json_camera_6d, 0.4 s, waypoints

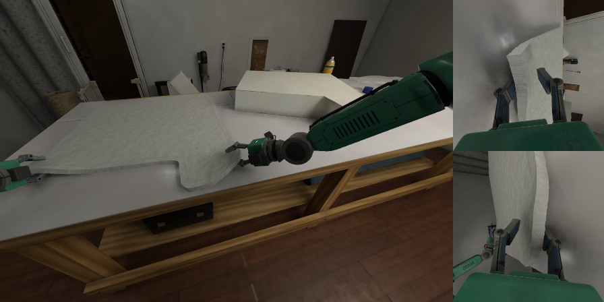R 19 16 527, -78 11 62, 37 87 31, 34. L -598 48 486, -24 -15 96, -12 -97 -19, 34. Base. Camera 375, 0 -79 -61
{"right": {"position": [0.019, 0.016, 0.527], "rotation": [0.503, -0.472, 0.724, 0.372, 0.874, 0.312], "gripper": 0.034}, "left": {"position": [-0.598, 0.048, 0.486], "rotation": [-0.963, 0.164, -0.214, -0.125, -0.975, -0.186], "gripper": 0.034}, "base": [0.000, 0.000, 0.000]}

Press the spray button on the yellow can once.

{"right": {"position": [0.023, 0.017, 0.525], "rotation": [0.503, -0.474, 0.723, 0.375, 0.873, 0.311], "gripper": 0.036}, "left": {"position": [-0.597, 0.050, 0.483], "rotation": [-0.963, 0.165, -0.214, -0.126, -0.975, -0.184], "gripper": 0.036}, "base": [0.000, 0.000, 0.000]}
